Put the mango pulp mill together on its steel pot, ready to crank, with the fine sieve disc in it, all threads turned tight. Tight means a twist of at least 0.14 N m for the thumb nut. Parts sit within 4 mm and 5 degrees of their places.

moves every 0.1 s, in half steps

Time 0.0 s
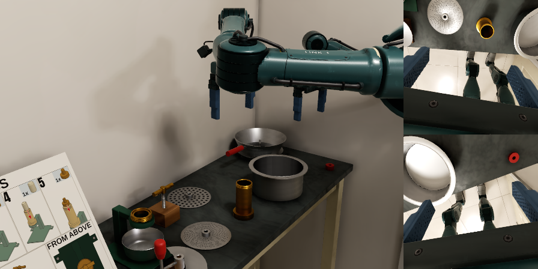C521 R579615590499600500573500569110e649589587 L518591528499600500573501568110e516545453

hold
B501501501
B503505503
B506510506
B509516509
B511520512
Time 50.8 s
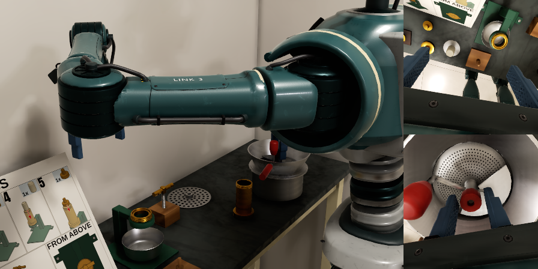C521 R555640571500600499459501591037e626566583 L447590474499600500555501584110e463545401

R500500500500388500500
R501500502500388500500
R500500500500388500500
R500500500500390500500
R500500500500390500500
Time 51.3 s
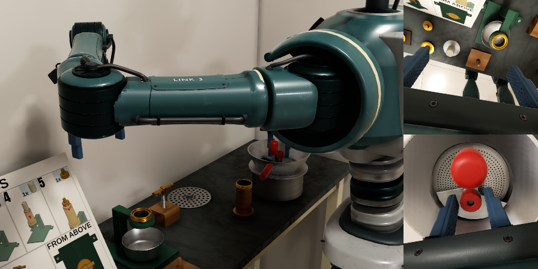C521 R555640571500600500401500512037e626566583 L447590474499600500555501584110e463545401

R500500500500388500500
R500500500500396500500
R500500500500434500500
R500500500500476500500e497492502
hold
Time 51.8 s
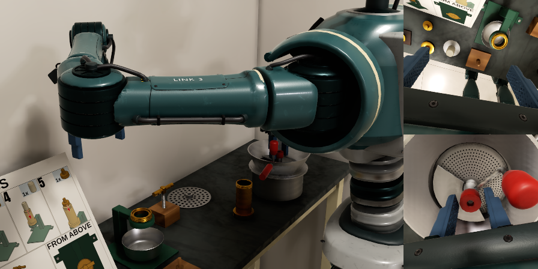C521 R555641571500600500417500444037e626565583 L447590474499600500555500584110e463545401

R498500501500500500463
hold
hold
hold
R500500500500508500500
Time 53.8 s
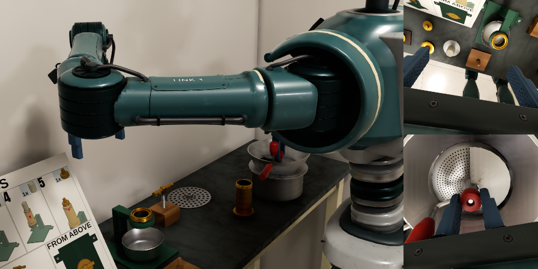C521 R555641571500600499562501579027e627567582 L447590474499600500555500584110e463545401

R500500500500612500500
R500500500500612500500
R500500500502614499500
R500500500502614499500
R500500500502612499500
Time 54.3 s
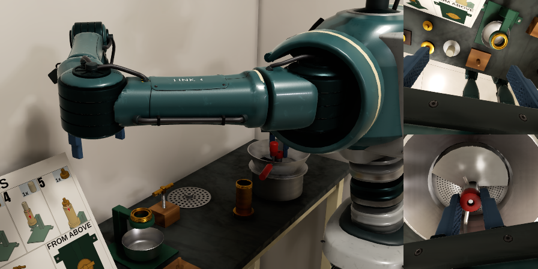C521 R555641571500600499599500487027e627569582 L447590474499600500555501584110e463545401

R500500500502612499500
R500500500500604500500e500500500
R500500500500566500500
R500500500500526500500
hold
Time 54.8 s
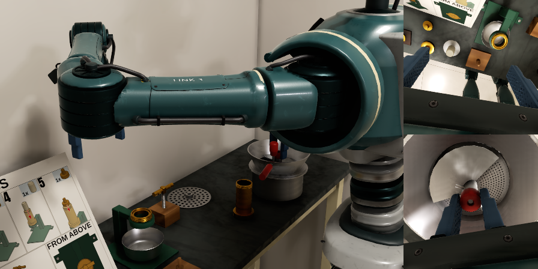C521 R555641571500600500567500425027e628569582 L447590474499600500555500584110e463545401

hold
R500500500500500500510
hold
hold
hold
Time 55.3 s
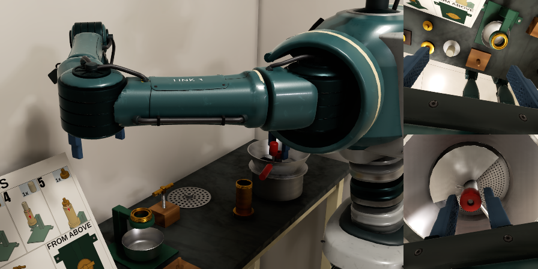C521 R555641571500600499566500425037e628569582 L447590474499600500555500584110e463545401

R500500500500492500500
R500500500500454500500
R500500500500416500500
R501500502500396500500
R501500502500392500500
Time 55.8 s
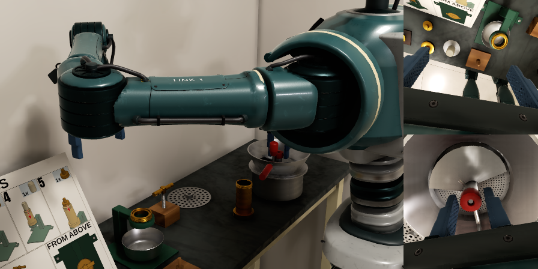C521 R555641571499600499595500467037e628569582 L447590474499600500555500584110e463545401

R500500500500392500500
R499500498500392500500
R500500500500392500500
R500500500500392500500
R500500500500392500500
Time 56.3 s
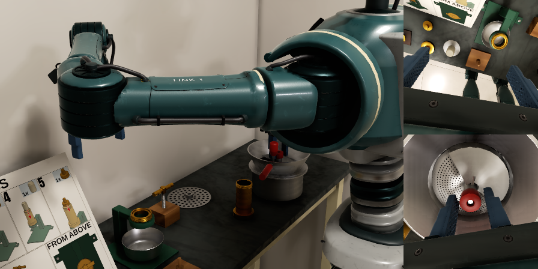C521 R555641571499600499579501562037e627568582 L447590474499600500555500584110e463545401

R500500500500392500500e495490504
R500500500500392500500
R500500500502392499500
R500500500502392499500
R500500500500394500500
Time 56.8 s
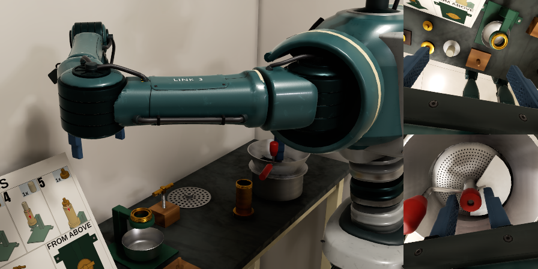C521 R555641571500600500490500600037e627566583 L447590474499600500555501584110e463545401

R500500500499394498500
R500500500499392498500
R500500500500392500500
R500500500500392500500
R500500500500392500500
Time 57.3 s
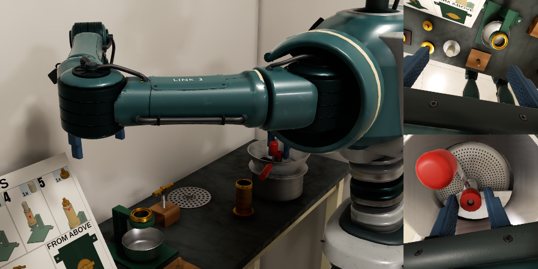C521 R555641571500600500411500546037e626566583 L447590474499600500555501584110e463545401

R500500500500392500500
R500500500500392500500
R500500500500392500500
R500500500500392500500
R500500500500400500500
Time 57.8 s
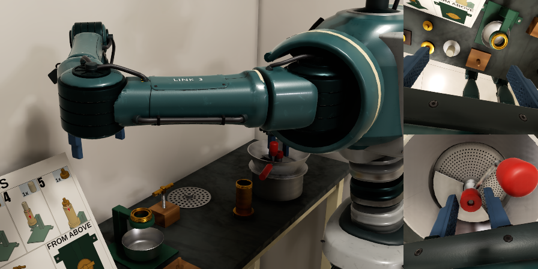C521 R555641571500600500413500450037e626565583 L447590474499600500555500584110e463545401

R500500500500436500500
R500500500500476500500
Re497492502
R500500500500500500463
hold
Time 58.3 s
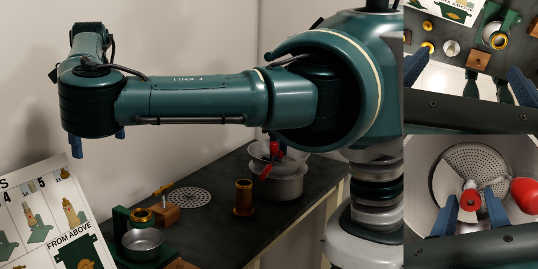C521 R555641571500600500431500428037e626564584 L447590474499600500555500584110e463545401

hold
hold
R500500500500508500500
R500500500500544500500
R500500500500584500500
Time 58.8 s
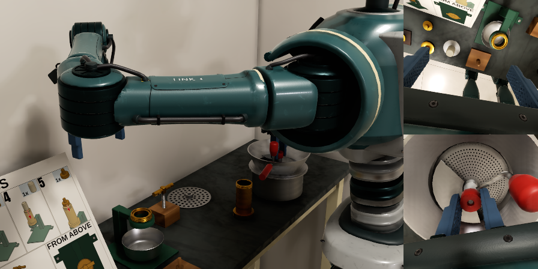C521 R555641571500600500422500438027e626564583 L447590474499600500555500584110e463545401

R500500500500602500500
R500500500500606500500
R500500500500606500500
R500500500500606500500
R500500500500608500500
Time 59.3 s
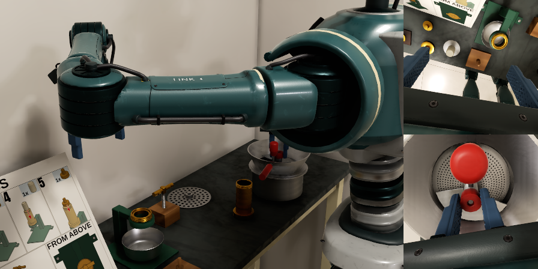C521 R555641571500600499402500519027e626566583 L447590474499600500555500584110e463545401

R500500500500606500500
R500500500500606500500
R500502500500606500500
R500502500500606500500
R500502500500606500500
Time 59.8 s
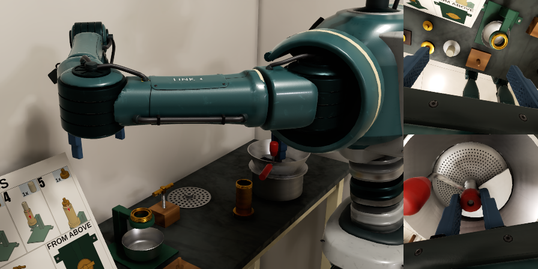C521 R555641571500600499471501596027e627567582 L447590474499600500555500584110e463545401

R500502500502608499500e498500501
R500504500502608499500
R500504500500606500500
R500504500500606500500
R500504500500606500500
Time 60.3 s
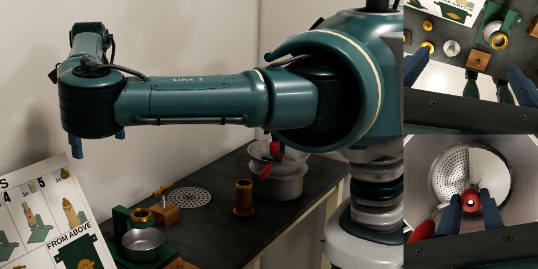C521 R555641571500600499564501577027e627567582 L447590474499600500555500584110e463545401

R500506500500606500500
R500506500502606499500
R500506500502604499500
R500506500500596500500
R500506500500584500500
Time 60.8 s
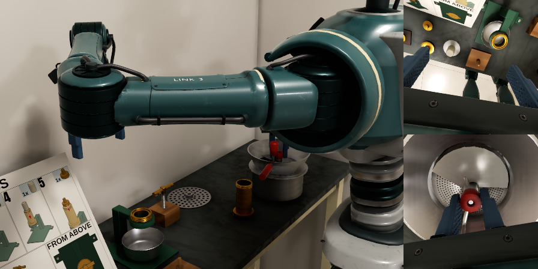C521 R555641571500600499600500493027e627569582 L447590474499600500555500584110e463545401

R500506500500572500500e498500501
R500506500500562500500
R500506500500550500500
R500506500500540500500
R500506500500524500500
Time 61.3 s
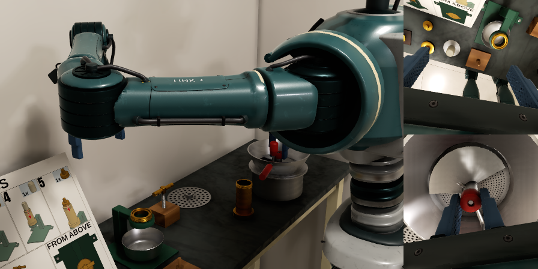C521 R555641571500600499583500444027e627569582 L447590474499600500555500584110e463545401

hold
hold
R500504500500500500510
R500502500
R500498500
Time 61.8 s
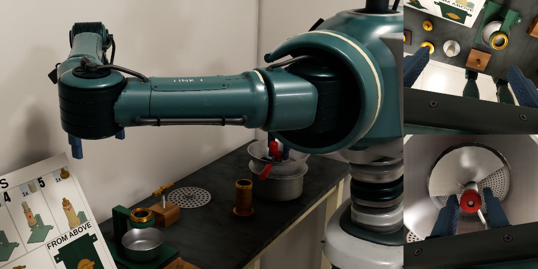C521 R555641571500600499581500441037e627569582 L447590474499600500555501584110e463545401

R500492500
R500476500
R500456500
R500426500
R499402498
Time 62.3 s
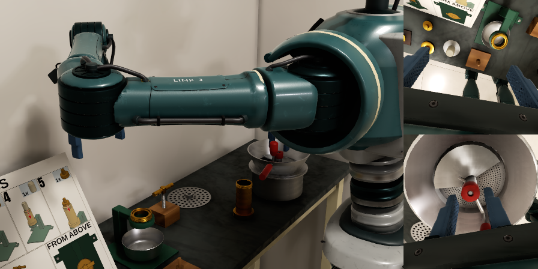C521 R555632571500600500581500441037e629566582 L447590474499600500555501584110e463545401

R499388498
R498394497
R498418497
R498448497
R499476498
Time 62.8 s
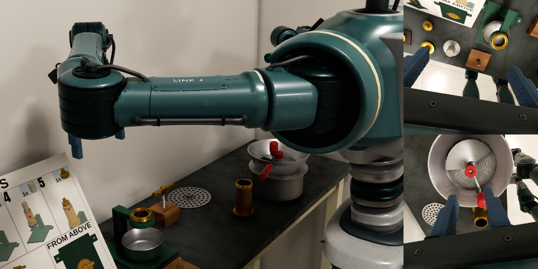C521 R554609571500600500581500441037e628560583 L447590474499600500555500584110e463545401

hold
hold
hold
hold
hold
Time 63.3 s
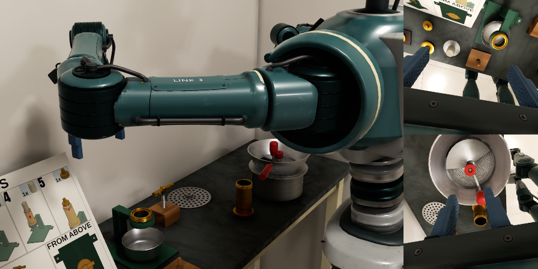C521 R554607570500600500581500441037e628560583 L447590474499600500555500584110e463545401

hold
hold
hold
hold
hold
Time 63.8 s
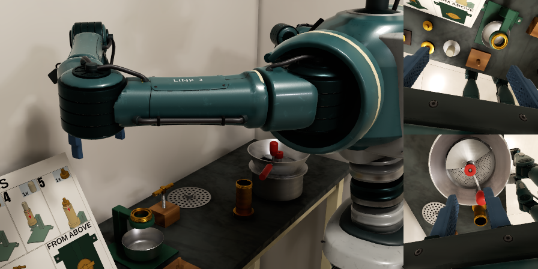C521 R554607570500600500581500441037e628560583 L447590474499600500555500584110e463545401

done
